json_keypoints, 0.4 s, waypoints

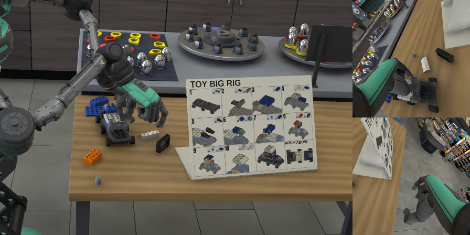R 502 -222 204, 0 0 -100, 94 -35 0, 39, tips 15 10 115, 15 84 116, 6 43 74, -10 41 66, -21 39 59. L 465 51 84, 0 0 -100, -75 -66 0, 3, tips 15 -35 124, 15 -61 125, 6 -46 62, -10 -42 56, -22 -42 51. Base. Camera 350 -1650 969, 15 88 -46, 99 -12 8
{"right": {"points": [501.8, -222.8, 323.8, 474.7, -212.1, 203.8, 529.9, -232.7, 203.9], "thumb": [14.9, 9.6, 115.0], "index": [14.8, 84.0, 116.1], "middle": [6.1, 43.1, 74.5], "ring": [-9.7, 40.5, 65.6], "little": [-20.9, 39.1, 59.1]}, "left": {"points": [465.2, 50.2, 203.9, 456.7, 43.0, 83.8, 474.0, 58.3, 83.9], "thumb": [15.0, -35.2, 124.2], "index": [15.5, -61.0, 125.0], "middle": [6.4, -45.5, 62.4], "ring": [-9.7, -42.1, 56.2], "little": [-22.2, -42.0, 51.0]}, "base": [0.0, 0.0, 0.000]}

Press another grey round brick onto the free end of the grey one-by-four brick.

{"right": {"points": [501.7, -222.7, 323.9, 474.5, -212.0, 203.9, 529.8, -232.6, 204.0], "index": [15.5, 83.5, 117.0], "middle": [6.1, 43.1, 74.6], "ring": [-9.7, 40.6, 65.0], "little": [-21.5, 39.2, 58.4]}, "left": {"points": [464.7, 50.6, 196.2, 457.5, 44.0, 76.2, 472.4, 57.3, 76.2], "thumb": [15.9, -44.7, 121.2], "index": [16.6, -51.2, 122.1], "middle": [6.3, -45.5, 62.3], "ring": [-9.9, -41.9, 56.5], "little": [-21.9, -42.0, 50.9]}, "base": [0.1, -0.1, 0.000]}
